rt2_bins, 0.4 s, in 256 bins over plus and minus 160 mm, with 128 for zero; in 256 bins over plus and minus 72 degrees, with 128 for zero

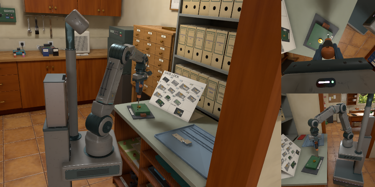R 367 387 202, 0 1 -100, -80 -59 -1, 32. Base. Camera -33 -1119 750, 25 91 -35, 97 -24 7

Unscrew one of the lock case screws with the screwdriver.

0 129 128 128 128 128 216 204 128 128 128
